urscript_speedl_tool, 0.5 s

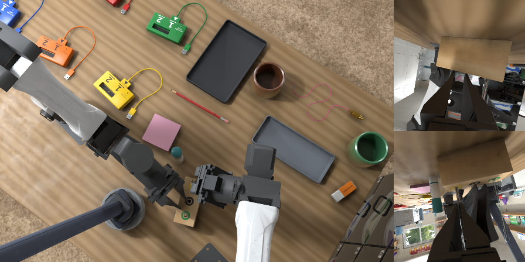R -12 907 91, -79 57 21, -26 -1 -96, 6. L -50 936 57, 67 41 -61, 67 1 74, 20. Camera 1002, -1 97 24, 100 1 0

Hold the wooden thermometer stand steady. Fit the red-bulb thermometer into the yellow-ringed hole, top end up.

speedl(in_tool([0.021, 0.000, 0.015, 0.00, 0.00, -0.01]), a=5) # right
rq_move(247) # right
speedl(in_tool([0.000, 0.000, 0.000, 0.00, 0.00, 0.00]), a=5) # left
rq_move(188) # left
